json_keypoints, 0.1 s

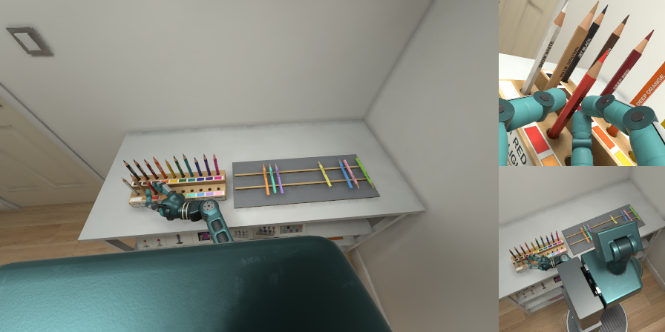R -288 486 95, -70 71 0, 71 70 1, 12, tips 0 -26 152, 7 4 153, -8 4 153. Base. Head 85 52. Camera 36 76 717, 5 61 -79, 100 -9 0
{"arm": {"points": [-203.7, 400.1, 95.3, -299.4, 474.2, 95.3, -276.5, 496.8, 95.5], "thumb": [0.0, -25.6, 152.3], "index": [7.5, 4.3, 153.0], "middle": [-7.8, 4.5, 152.7]}, "base": [0.0, 0.0, 0.000], "head": [1.483, 0.906]}

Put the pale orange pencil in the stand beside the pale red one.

{"arm": {"points": [-182.8, 385.2, 105.5, -276.2, 462.2, 106.2, -253.5, 483.4, 106.6], "thumb": [0.0, -25.9, 152.3], "index": [6.5, 4.3, 152.6], "middle": [-6.8, 4.5, 153.0]}, "base": [-0.1, 0.0, 0.000], "head": [1.481, 0.907]}
